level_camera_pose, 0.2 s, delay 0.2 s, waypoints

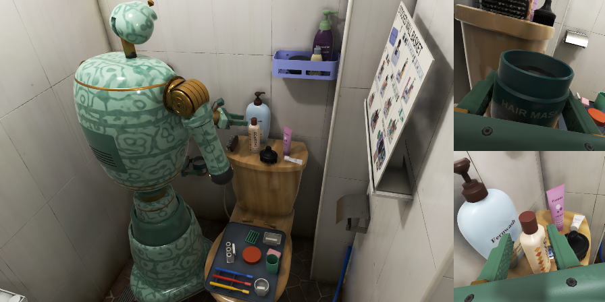R 17 733 1204, 90 34 26, 28 -1 -96, 45. L -197 990 1214, 99 0 -11, -11 1 -99, 76. Base. Camera 1228, -4 60 80, 100 7 0
R504683551590534526528499404045 L451747553599500489489501401076 B500500500

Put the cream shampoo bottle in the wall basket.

R509685552590534526528499404045 L451747553599500489489501401066
